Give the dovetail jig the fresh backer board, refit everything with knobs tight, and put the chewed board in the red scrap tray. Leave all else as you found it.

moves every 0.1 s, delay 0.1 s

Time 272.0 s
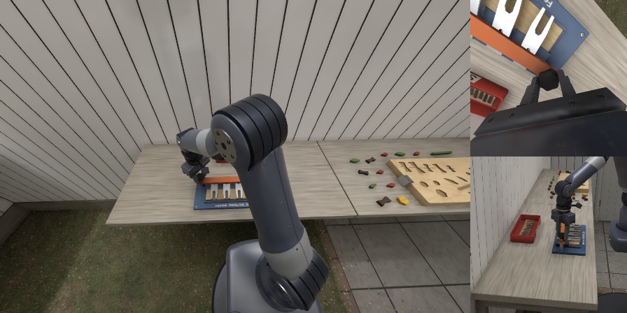C549 R463653351501600499440500420039e506543299

R501499500500503501516
hold
hold
hold
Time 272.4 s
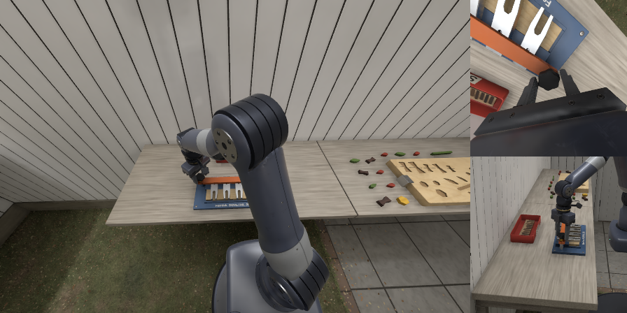C549 R463653351500600500439500421052e506543299

R501500499500500500500
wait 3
R502492500
R502484500
R502471499
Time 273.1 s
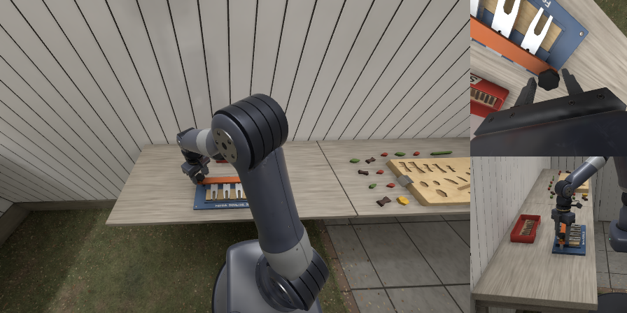C549 R463652351500600499438500421054e507543298

R504460499500499500500
R513454500500497500500
R525457500500495500500
R539470501500493500500
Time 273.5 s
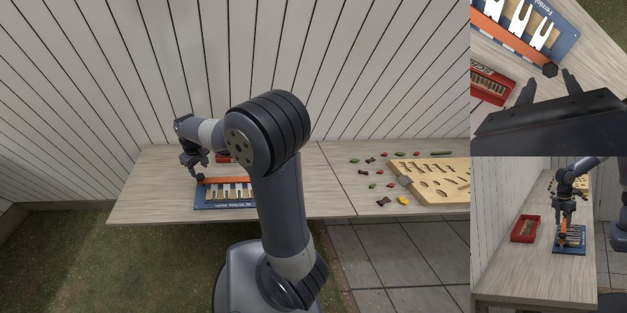C549 R466637351500600500440500420054e513538293

R550487501500490500500
R553503501500489499500
R554511501500489499500
R554515502500489499500
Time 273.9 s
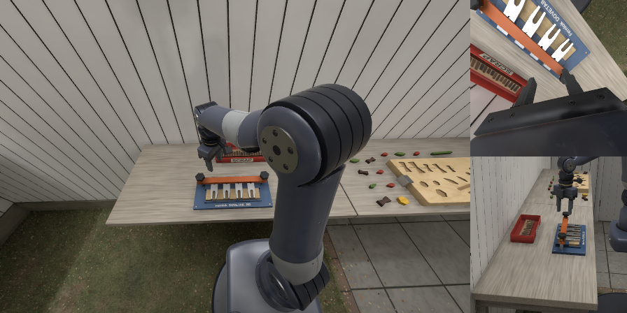C549 R484629351500600500451500413054e523533286

R554515502500490500500
R554516501500489500500
R554516501500489499500
R553515502501489499500
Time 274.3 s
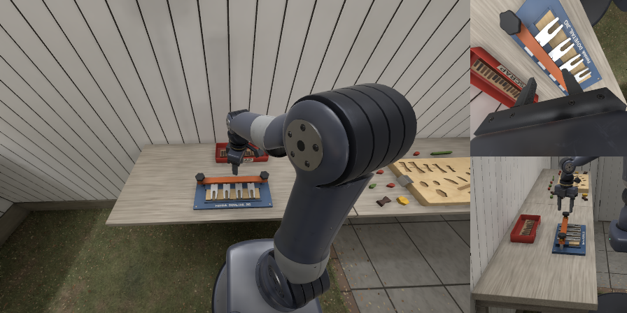C549 R508636352499600499466499406054e530532284

R551515502501490499500
R545513501500491499500
R536512501500493499500
R523515500500495500500
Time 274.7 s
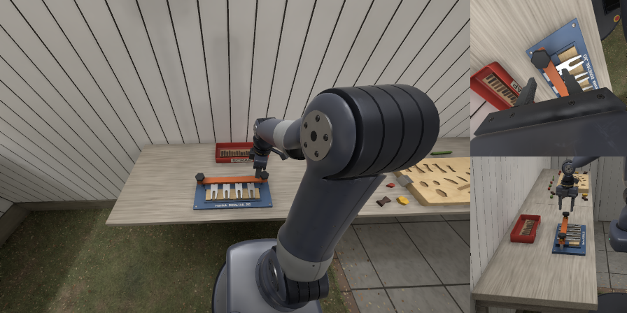C549 R529643352500600500481500402054e535532286

R510519500
R503519500
R501515500
R500508500
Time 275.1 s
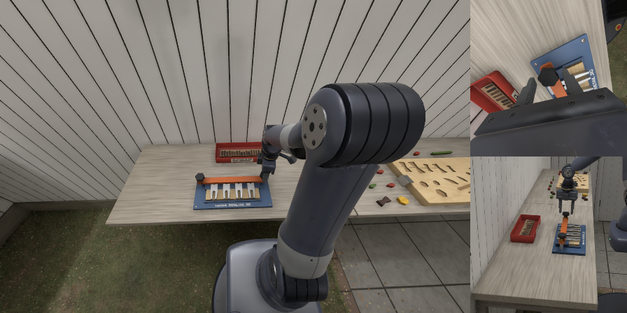C549 R535650352500600499485499401054e537534290

R500502500
hold
R500500499500500500460
R500500499500500500460
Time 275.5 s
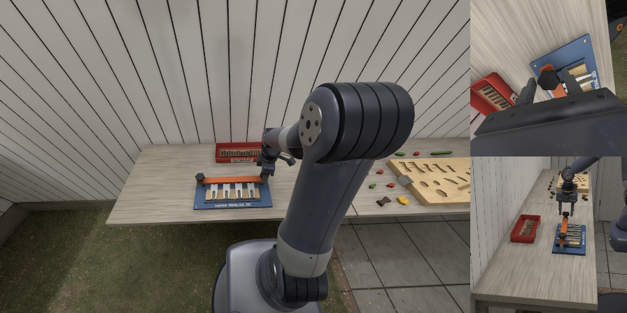C549 R535653352500600500485500401054e537534292

R500499500500500500460
R501499500500500500460
hold
hold
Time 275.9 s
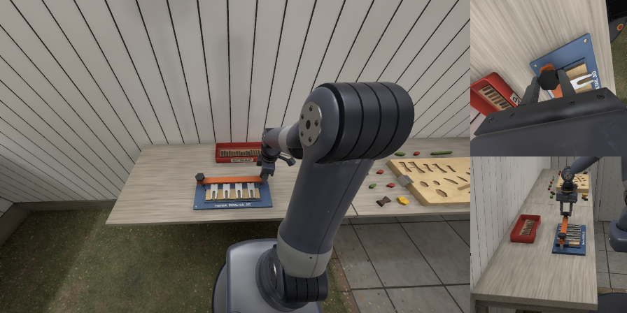C549 R535653352500600500485500401038e537534292

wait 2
R500499499500520500500
R500499499500540500500
R501499499500550500500
R501499499500550500500
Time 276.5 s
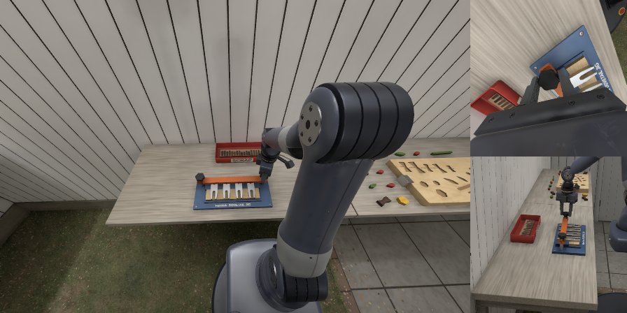C549 R535653352500600499459500409039e537534292

R501500499500551500500
R500500500500548500500
R500500500501532500500
R501500500501514500500
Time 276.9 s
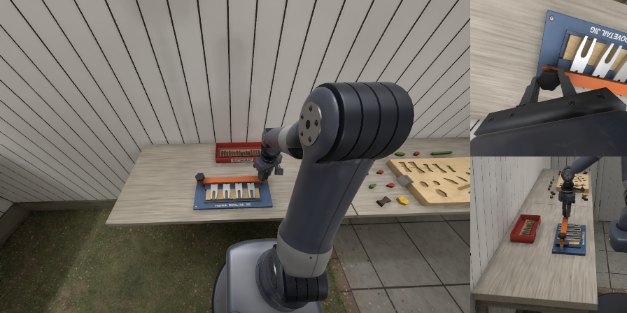C549 R535653352500600499410500455040e537534292

hold
hold
R501500500500502500516
hold
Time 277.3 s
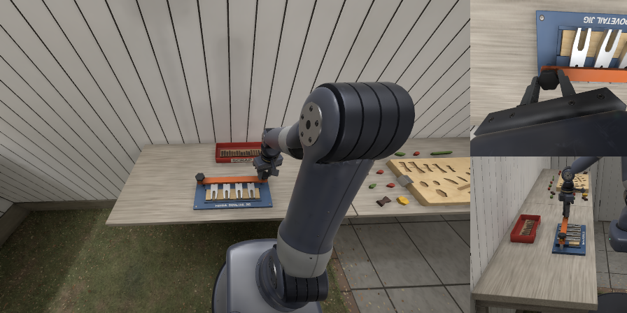C549 R535653352500600500406500465038e537534292

hold
hold
hold
hold
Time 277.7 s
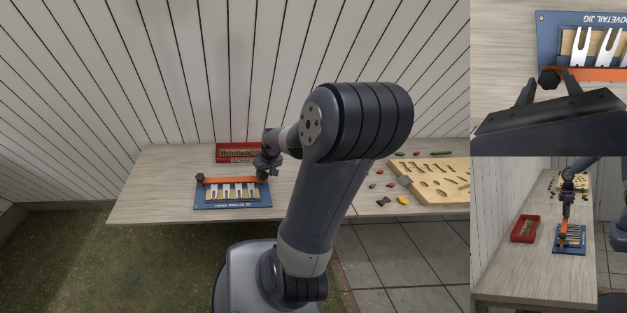C549 R535653352500600500406500467054e537534292

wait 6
R500492499
R501484499500498500503
R510477497500489500500
R521473493500478500506
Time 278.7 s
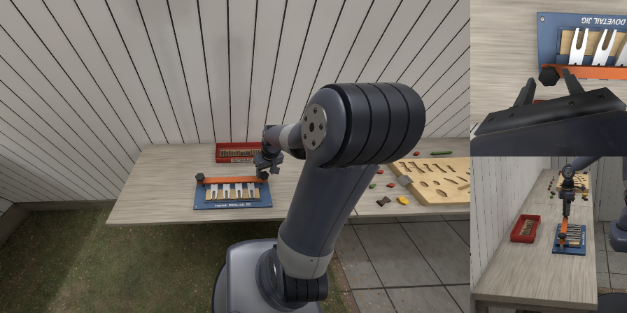C549 R536648352500600500407500464057e537533290

R534472488500465500500
R543473485500454500505
R545476485499451499500
R543477486499454499500
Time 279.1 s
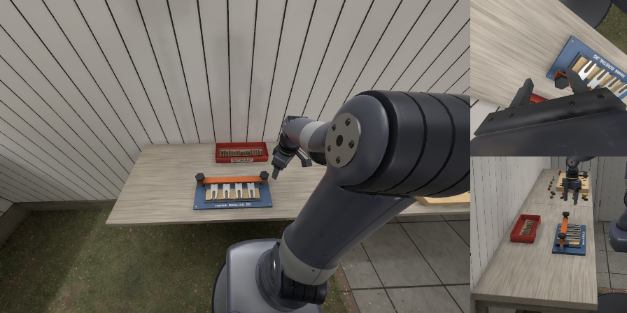C549 R551636347500600500440500420068e540531279

R532483490500466499500
R519490494500479500500
R509496497499489500500
R503499499500497499503
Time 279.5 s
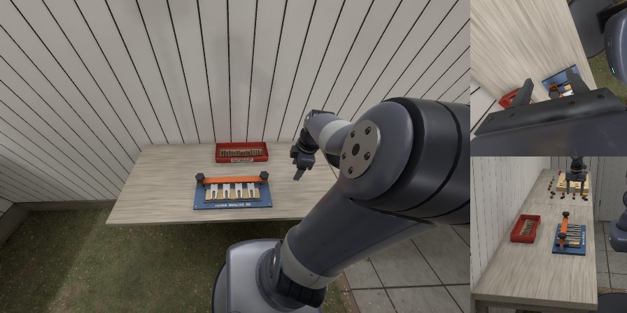C549 R562630343499600500481500402068e541530273

R501500500500500499500
hold
R500500500
hold
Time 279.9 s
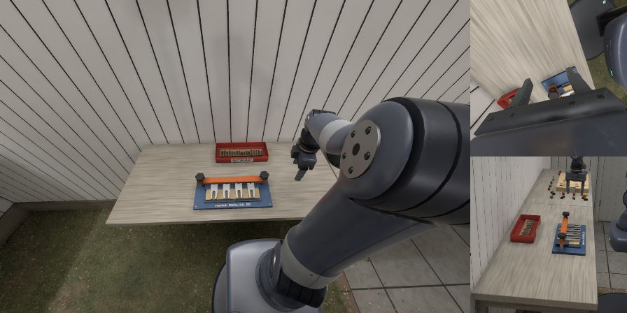C549 R563630343500600499482500402071e541530273

hold
hold
hold
hold
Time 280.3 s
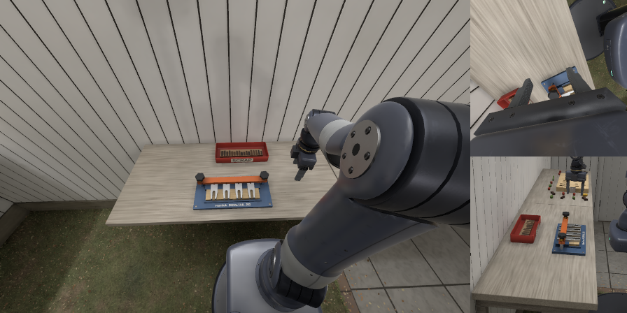C549 R563630343500600499482500402071e541530273

hold
hold
hold
hold
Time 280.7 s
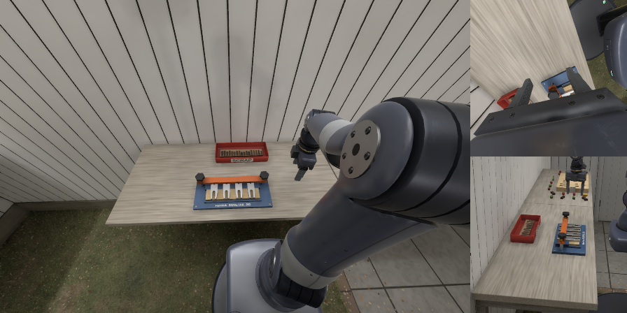C549 R563630343500600499482500402071e541530273

done
